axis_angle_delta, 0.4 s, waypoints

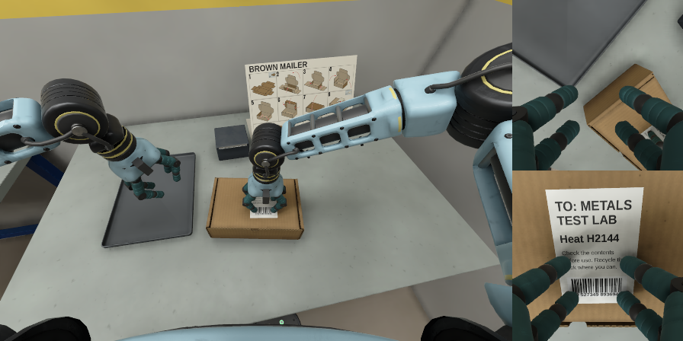R 395 -22 944, 0 0 -100, -1 -100 0, 42, tips 19 -31 131, 19 27 131, -19 26 131, -19 -26 131. L 395 218 1052, 15 -14 -98, 75 -63 21, 35, tips 19 26 131, 19 -25 131, -19 -25 131, -19 25 131. Base. Head 0 52. Camera 129 1 1435, 61 0 -79, 0 -100 0

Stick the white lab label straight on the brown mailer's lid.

right position: 0.1 -5.8 7.0; rotation: 1.00 -0.02 0.00 3.0; gripper: 4.0; thumb: 0.0 0.2 0.0; index: 0.0 0.1 0.1; middle: 0.0 0.2 0.0; ring: 0.0 -0.2 0.0
left position: -0.1 0.0 0.0; gripper: 4.0; thumb: 0.0 0.2 0.0; index: 0.0 -0.3 0.0; middle: 0.0 -0.3 0.0; ring: 0.0 0.3 0.0
base: 0.0 0.0 0.0
